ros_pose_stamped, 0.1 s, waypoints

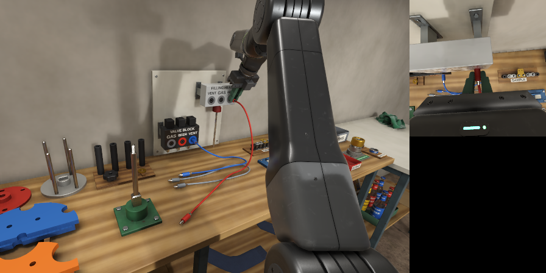R 755 -303 1150, 47 4 -88, 9 -100 0, 13. Camera -16 212 1360, 82 -42 -39, -43 -90 7
pose: {position: {x: 0.7550, y: -0.3026, z: 1.1502}, orientation: {x: -0.969, y: -0.042, z: -0.244, w: 0.009}}
gripper: {position: 0.0134}

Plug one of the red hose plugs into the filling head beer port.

pose: {position: {x: 0.7546, y: -0.3029, z: 1.1502}, orientation: {x: -0.969, y: -0.047, z: -0.242, w: 0.011}}
gripper: {position: 0.0304}
